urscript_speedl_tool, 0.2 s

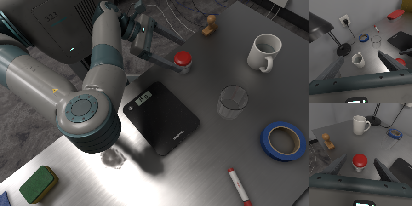R 8 566 442, 78 62 -10, -13 -1 -99, 104. L 204 386 505, 28 61 -74, -96 15 -24, 128. Camera 638, -12 90 42, 99 14 0

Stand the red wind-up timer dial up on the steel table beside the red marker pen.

speedl(in_tool([-0.060, 0.001, 0.092, 0.00, 0.00, 0.00]), a=5) # right
rq_move(48) # right
speedl(in_tool([0.000, 0.000, 0.000, 0.00, 0.00, 0.00]), a=5) # left
rq_move(0) # left
